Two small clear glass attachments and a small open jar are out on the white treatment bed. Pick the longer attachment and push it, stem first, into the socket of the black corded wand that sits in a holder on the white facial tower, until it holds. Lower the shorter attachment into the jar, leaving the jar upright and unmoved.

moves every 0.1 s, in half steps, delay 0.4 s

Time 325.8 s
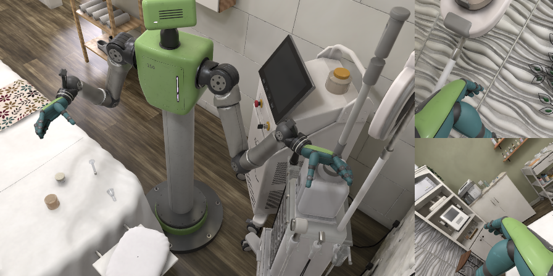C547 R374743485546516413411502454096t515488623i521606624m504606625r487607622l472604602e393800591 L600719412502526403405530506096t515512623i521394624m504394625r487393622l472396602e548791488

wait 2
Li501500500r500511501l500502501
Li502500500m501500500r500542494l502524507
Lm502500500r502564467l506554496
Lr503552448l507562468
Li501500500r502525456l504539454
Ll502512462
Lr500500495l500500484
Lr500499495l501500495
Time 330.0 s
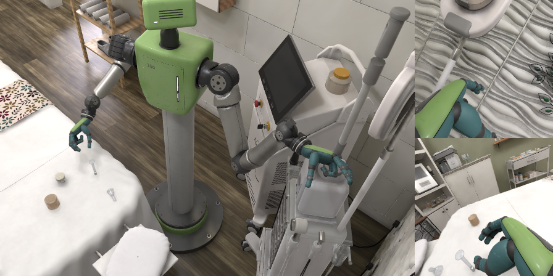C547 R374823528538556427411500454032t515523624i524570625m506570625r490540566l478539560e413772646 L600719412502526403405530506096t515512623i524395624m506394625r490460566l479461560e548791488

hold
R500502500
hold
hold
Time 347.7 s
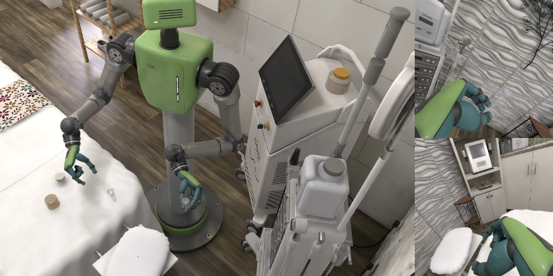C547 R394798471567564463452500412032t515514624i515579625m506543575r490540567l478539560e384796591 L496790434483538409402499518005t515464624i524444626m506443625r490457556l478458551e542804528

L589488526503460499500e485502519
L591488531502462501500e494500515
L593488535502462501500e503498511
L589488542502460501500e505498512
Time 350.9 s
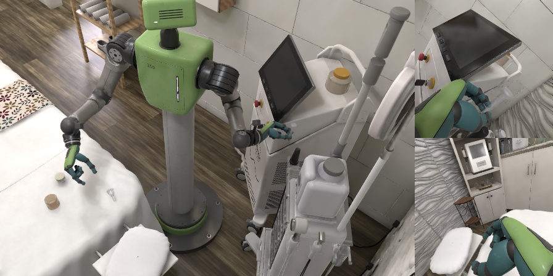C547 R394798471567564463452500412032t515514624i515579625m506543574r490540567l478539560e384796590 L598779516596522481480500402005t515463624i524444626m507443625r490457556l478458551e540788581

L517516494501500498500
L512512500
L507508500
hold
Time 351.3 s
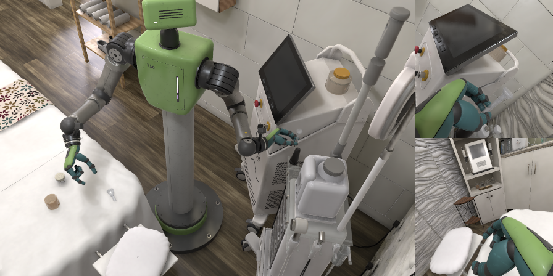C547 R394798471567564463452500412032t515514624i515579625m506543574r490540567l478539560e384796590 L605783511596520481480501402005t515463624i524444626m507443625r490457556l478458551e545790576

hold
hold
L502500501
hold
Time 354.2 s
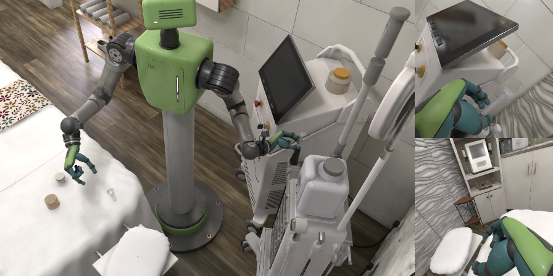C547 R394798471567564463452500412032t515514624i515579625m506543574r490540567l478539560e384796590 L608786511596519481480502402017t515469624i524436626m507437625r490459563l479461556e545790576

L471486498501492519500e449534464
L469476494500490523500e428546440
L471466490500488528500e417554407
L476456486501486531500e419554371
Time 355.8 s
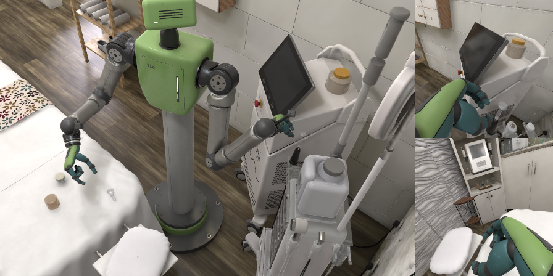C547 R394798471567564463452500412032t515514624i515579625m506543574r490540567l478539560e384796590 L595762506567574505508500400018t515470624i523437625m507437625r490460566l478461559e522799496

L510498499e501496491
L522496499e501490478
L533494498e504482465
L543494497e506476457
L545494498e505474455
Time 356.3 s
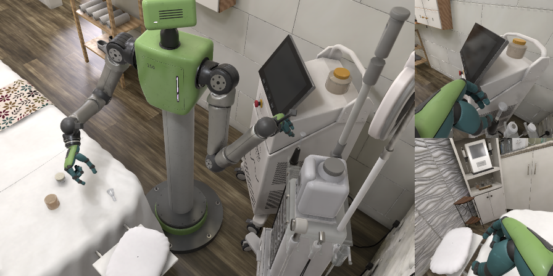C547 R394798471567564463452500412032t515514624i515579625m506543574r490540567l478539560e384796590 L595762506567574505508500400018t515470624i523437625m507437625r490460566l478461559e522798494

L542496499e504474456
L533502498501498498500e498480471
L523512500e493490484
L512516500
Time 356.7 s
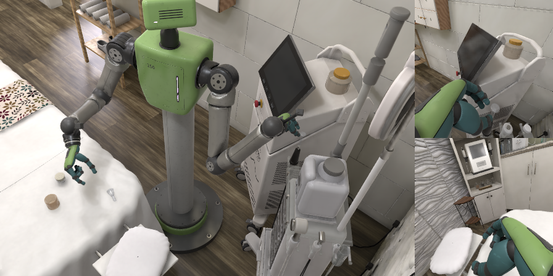C547 R394798471567564463452500412032t515514624i515579625m506543574r490540567l478539560e384796591 L603761505566575505508500400018t515470624i523437625m507437625r490460566l478461559e523793485

L505516499
L502512501
L501512503
L501510503
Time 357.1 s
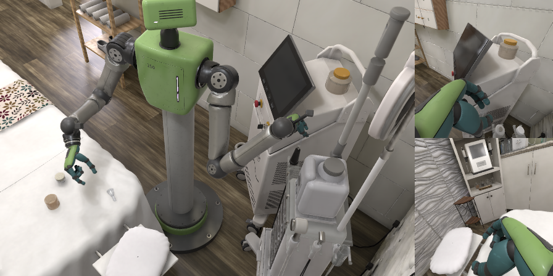C547 R394798471567564463452500412032t515514624i515579625m506543574r490540567l478539560e384796591 L609762505566574506509500400018t515470624i523437625m507437625r490460566l478461559e523790481

L501512503
L502516501
L502518501m499496503
Lm499493504
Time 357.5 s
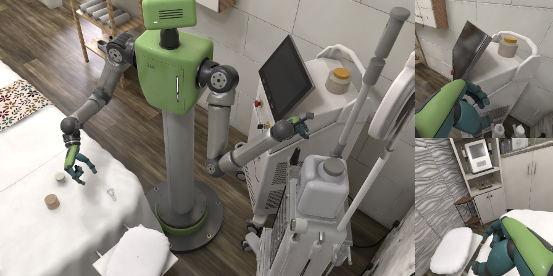C547 R394798471567564463452500412032t515514624i515579625m506543574r490540567l478539560e384796590 L610765506567574506508500400017t515470624i523437625m507438624r490460566l478461559e521792483

Lm499491505
Lm499489506
Lm499488506
L501512498m499487507
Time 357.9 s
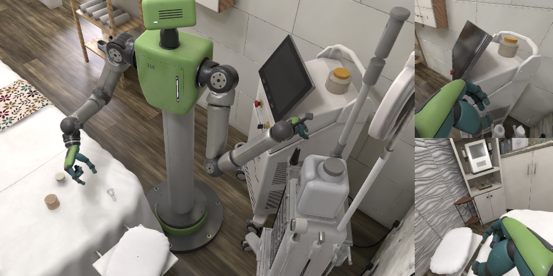C547 R394798471567564463452500412032t515514624i515579625m506543574r490540567l478539560e384796591 L610766506567574506508500400015t515470624i523437625m507442622r490460566l478461559e520792483

L500500496m499486507
L500486493m499485507
L500478496
L497472498m500496501
L484474500m501506497
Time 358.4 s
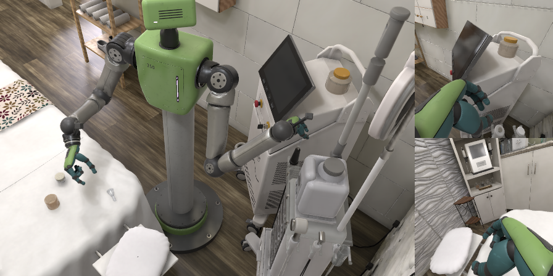C547 R394798471567564463452500412032t515514624i515579625m506543574r490540567l478539560e384796590 L610765506567574506508501400017t515470624i523437625m506438625r490460566l478461559e521792483

L469482498m501509496
L454496496500500493500e462512522
L445510496501500487500m500504499e440528549
L451530502501500482500e434542582
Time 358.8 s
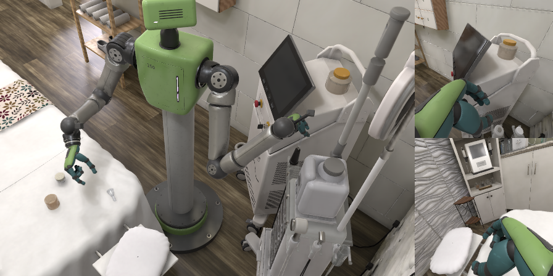C547 R394798471567564463452500412032t515514624i515579625m506543574r490540567l478539560e384796590 L609760505567574506508500400023t515470624i523437625m505427629r490460566l478461559e523790480

L462546506502500480500e454552617
L475556511502500480500e480554640
L488560514502500480500e496544643
L506556513501500482500e514528625
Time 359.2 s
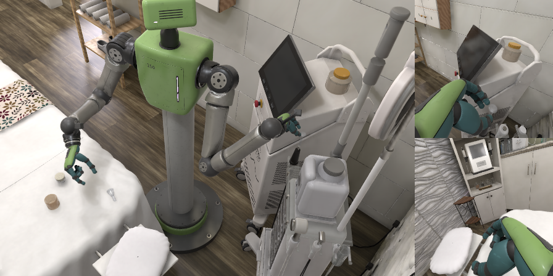C547 R394798471567564463452500412032t515514624i515579625m506543574r490540567l478539560e384796590 L598762505573568506508500400018t515470624i523437625m506436625r490460566l478461559e512795489

L524546511501500482500e528518599
L537528507501500487500e545512570
L543512506501500491500e559508545
L539502504499500495500e563504531
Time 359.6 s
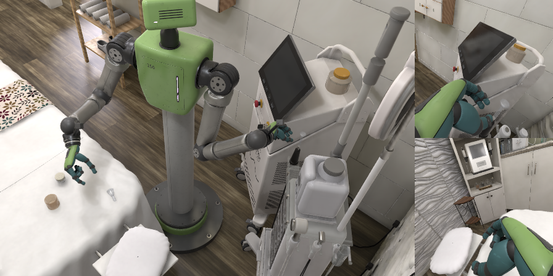C547 R394798471567564463452500412032t515514624i515579625m506543574r490540567l478539560e384796590 L595772507582557507508500400018t515470624i523437625m506437626r490460566l478461559e509803513

L531500502e560502525
L521498500e546500520
L512498500e530498512
L507500500e515500506
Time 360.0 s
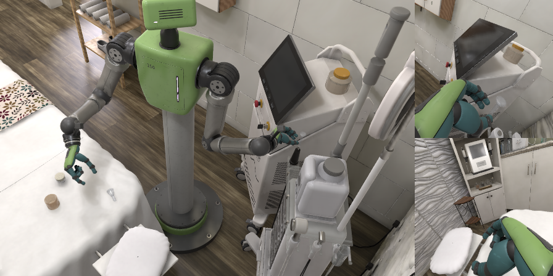C547 R394798471567564463452500412032t515514624i515579625m506543574r490540567l478539560e384796591 L603777509587549508509500400018t515470624i523437625m506437626r490460566l478461559e518806530

L503500499
hold
hold
L499500502t500497500i500502500m500503500
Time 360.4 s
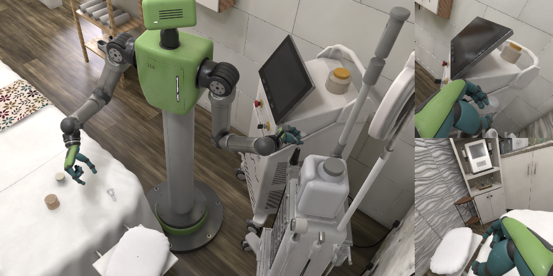C547 R394798471567564463452500412032t515514624i515579625m506543574r490540567l478539560e384796591 L607777509587548507509499400018t515470624i523437625m506437626r490460566l478461559e528806534

Lt500495500i500504500m500505500
L501500503t500495500m500505500
Lt500495500i500504500m500506500
L500500500t500495500i500504500m500506500
Lt500495500i500504500m500506500
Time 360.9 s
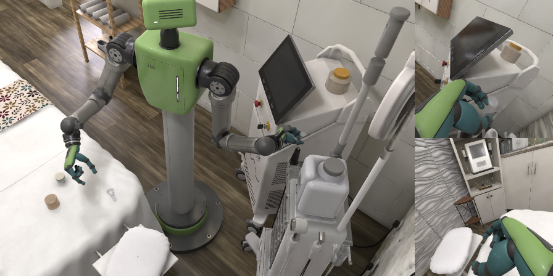C547 R394798471567564463452500412032t515514624i515579625m506543574r490540567l478539560e384796590 L608777509587548507508499400014t515468624i523438625m506439626r490460566l478461559e529806534

Lt500500499i500505500m500501499
L500498500t500495498i500501499m500503498
Lt501491497i499502499m500504498r500500498l501500499
L500496500t501486495i499503498m500506497r500500497l501500497
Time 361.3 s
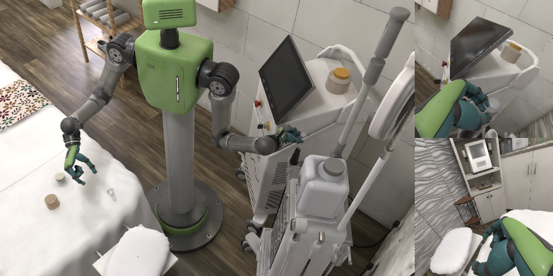C547 R394798471567564463452500412032t515514624i515579625m506543574r490540567l478539560e384796590 L608777510587548507508499400005t515464625i524442625m506445626r490460566l478461559e529806534

Lt502487496
Li499505498r500500497
Lt502489497m499507497r500500497l501500498
Ll501499498
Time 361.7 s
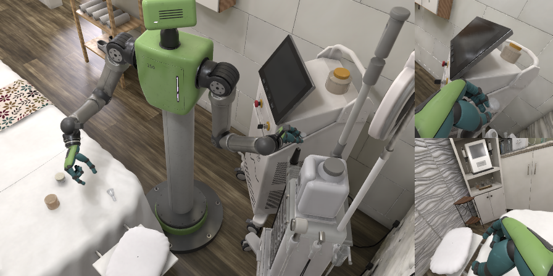C547 R394798471567564463452500412032t515514624i515579625m506543574r490540567l478539560e384796590 L608777510587549507508500400004t515463624i523443625m506445626r490460564l479461558e529806534

Lr500500497l500499498
L500500500l500500498
L500502500r500499497l500500498
L500504500
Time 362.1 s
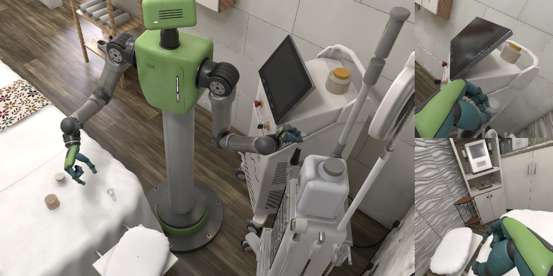C547 R394798471567564463452500412032t515514624i515579625m506543574r490540567l478539560e384796590 L608776510587549507508500400003t515462624i523443625m506445626r491460561l479461555e529806534

L500504500
Lr499499499l500499499
hold
hold
Lr500499499l500499499
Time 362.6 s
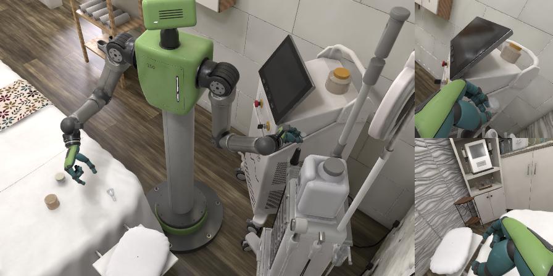C547 R394798471567564463452500412032t515514624i515579625m506543574r490540567l478539560e384796590 L608777510587548507509499400003t515462624i523443625m506445626r491459557l479460553e528806534

Lt501492498i500504499m500505498
R500504507500502500500 Lt500498499i500501499m500501499
R502510517502506501500 L500500500t500501500i500499500m500499500r500501501l500501501
R504518530503512502500 Lt500501500i499499500m500498500
R505526540502516504500 Lt500502500i500498500m500498500
R505534551502520504500 Lt500503500i500497500m500497500
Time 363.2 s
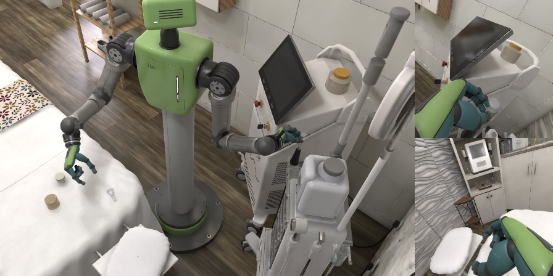C547 R394798472567564462451500413032t515514624i515579625m506543574r490540567l478539560e384796591 L608777510587548507508500400004t515463625i524442625m506445626r490458556l478458551e528806534

R507542560504524505500 L498500499t500506500i500494500m500492500r500500502l501500501
R508548562504526505500 L494500499t500507500i500494500m500492500l501502503
R511554566504526505500 L487500499i500497500r500501506l501501505
R510558559506526506500 L478500499e496500511
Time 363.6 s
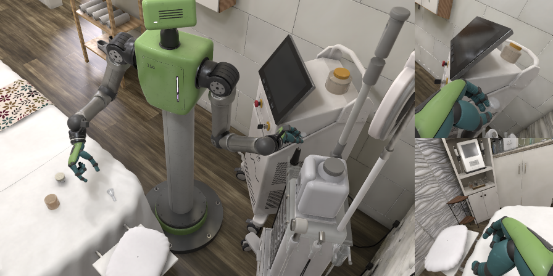C547 R395804480561566456441500419032t515514624i515579625m506543574r490540567l478539560e393797602 L608777510587549507508499400009t515465625i524440625m506443626r490459557l478459552e528806534

R512560551506526506500 L467498497r500500503l500500503e488500509
R513558537504524505500e578486533 L456498493r500500502l500500502e466500499
R511554525504520505500e548486525 L448498491r500500502l500500502e452500491
R509546512503516502500e528492511 L449496489e452498487
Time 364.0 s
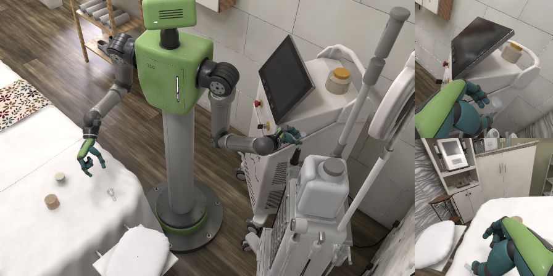C547 R396816493549570448426501432032t515514624i515579625m506543574r490540567l478539560e413796617 L605777509587549507508499400022t515471625i523435625m506435626r490460562l479461557e527806535

R510538503502512501500e520498502 L457494487r500500502e458498485
R506528497e505500499 L469494487e471498486
R504518498e494502499 L482496492e484498491
Re494500499
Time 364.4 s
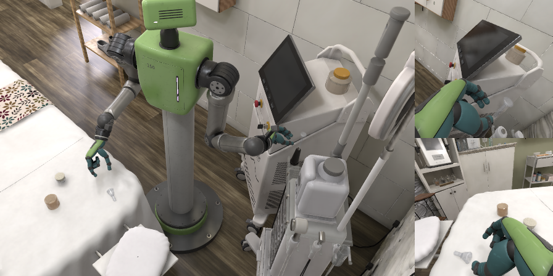C547 R398827499538573443417500445032t515514624i515579625m506543574r490540567l478539560e425793622 L594776507587548507508499400022t515472625i523435625m506435626r490460565l479461559e518806534

L498500499
hold
R498500499
R499502497t500504500i500497500
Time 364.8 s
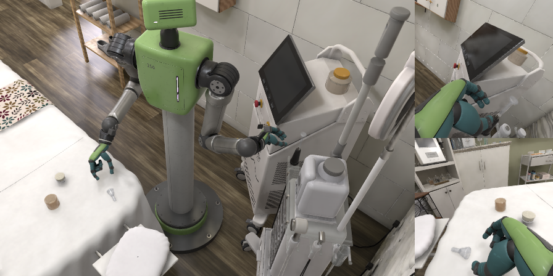C547 R399831499536573442415500447032t515514624i515579625m506543574r490540567l478539560e426793622 L589775506587548507508500400022t515472625i523435625m506435626r490460566l479461559e514805532

R504508493m500500499r500500499e497504494
R509514484t501508499i501492499m500500497r500500497l501501498e494506490
R515524474t500501500i500499500m500501500r500500499l501500500e491512479
R519534467t500505499i500495499m500500499l500500499e490514473
R519534467t499498500i499502500m500500502r500500501l500500501e490514473
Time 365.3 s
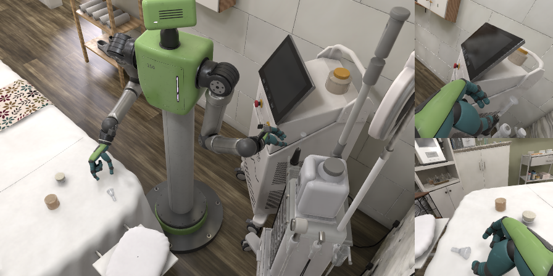C547 R400832498536573442415500447029t515517624i515577625m506543574r490540567l478539560e425794621 L589775505587548507508500400022t515472625i523435625m506435626r490460566l479461559e514805532

R516532472i500501500e489512475
R513528477e486510480
R510522483e483506486
R508516491e486504492
